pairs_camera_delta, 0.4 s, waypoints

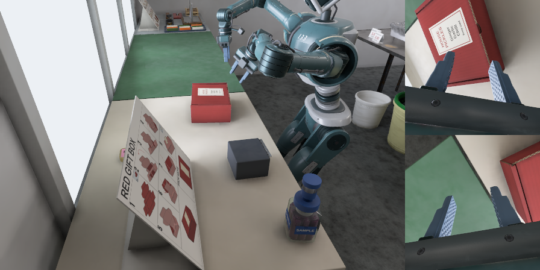R 129 -403 1489, 10 87 49, -21 50 -84, 50. L 154 -262 1258, -37 51 78, 68 71 -15, 50. Base. Camera 678, -2 -84 -55

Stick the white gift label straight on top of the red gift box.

R: position x=+0 y=+0 z=+0 | L: position x=+1 y=+1 z=+1 rotation rx=-0.1 ry=-0.1 rz=-0.1 | base forward=+0 left=+0 turn_left=+0.0
